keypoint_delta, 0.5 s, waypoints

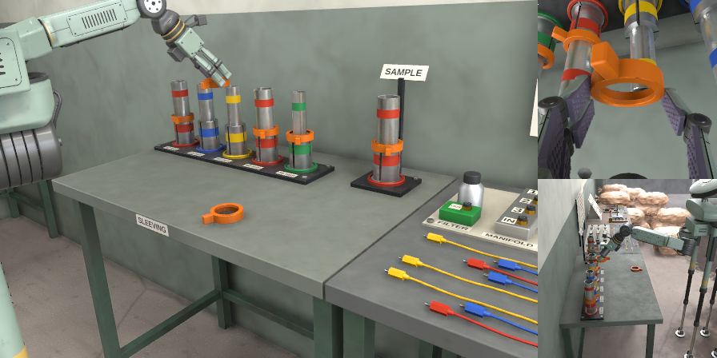R -152 174 1306, 54 76 36, -55 0 83, 69. Base. Camera 412, -2 34 94, 100 5 0

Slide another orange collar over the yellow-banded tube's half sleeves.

R560499527464500583436500511 B499500500
